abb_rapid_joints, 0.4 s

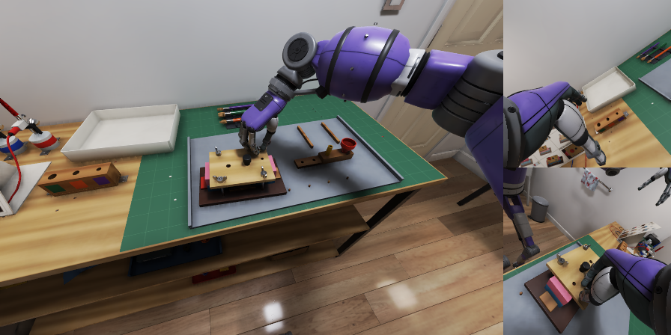R joints 121 43 -93 83 126 -73 -71, 519 -125 102, 0 0 -100, -25 97 0, 9, tips 15 35 125, 21 58 126, 4 60 126, -12 59 122. L joints 140 75 -71 106 87 -94 30, 477 353 328, 0 0 -100, -100 0 0, 96, tips 15 12 123, 21 -106 124, 4 -106 125, -13 -107 122. Torso joints 383. Base. Head -14 48. Camera 177 -19 420, 65 -16 -74, -24 -97 0
T_ROB_R: MoveAbsJ [120.8,43.4,-93.0,83.5,125.8,-73.2,-70.7], vmax, fine, tool0;
T_ROB_R: g_MoveTo 9.4;
T_ROB_R: Set_thumb [14.7,34.6,124.6];
T_ROB_R: Set_index [20.6,58.0,125.7];
T_ROB_R: Set_middle [4.2,60.0,125.7];
T_ROB_R: Set_ring [-12.4,58.5,122.0];
T_ROB_L: MoveAbsJ [139.9,74.9,-70.9,105.8,86.6,-93.8,30.1], vmax, fine, tool0;
T_ROB_L: g_MoveTo 96.0;
T_ROB_L: Set_thumb [15.1,12.0,123.1];
T_ROB_L: Set_index [21.1,-105.7,124.2];
T_ROB_L: Set_middle [4.0,-106.2,125.3];
T_ROB_L: Set_ring [-12.5,-106.9,121.5];
Set_torso [382.8];
Set_base [0.0,0.0,0.0];
Set_head [-14.0,48.0];

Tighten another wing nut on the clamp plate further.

T_ROB_R: MoveAbsJ [121.0,44.9,-93.2,85.7,124.6,-70.0,-65.9], vmax, fine, tool0;
T_ROB_R: g_MoveTo 0.3;
T_ROB_R: Set_thumb [14.7,42.8,124.7];
T_ROB_R: Set_index [20.6,49.9,125.8];
T_ROB_R: Set_middle [4.2,61.0,125.7];
T_ROB_R: Set_ring [-12.5,54.4,121.4];
T_ROB_L: MoveAbsJ [139.9,74.8,-70.9,105.8,86.5,-93.8,30.2], vmax, fine, tool0;
Set_base [0.0,-0.1,0.0];
